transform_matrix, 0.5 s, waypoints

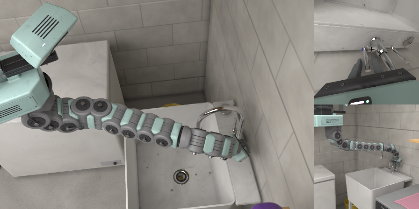R 844 -318 959, 57 13 -81, -4 99 13, 33. Base. Camera 292 -809 2297, 18 55 -82, 91 -41 -7
matrix: -0.819 -0.043 0.572 0.844 0.041 0.990 0.133 -0.318 -0.572 0.133 -0.810 0.959; gripper: 0.033
base: 0.000 0.000 0.000

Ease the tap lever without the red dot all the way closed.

matrix: -0.749 -0.050 0.661 0.782 0.019 0.995 0.096 -0.332 -0.662 0.084 -0.744 1.008; gripper: 0.066
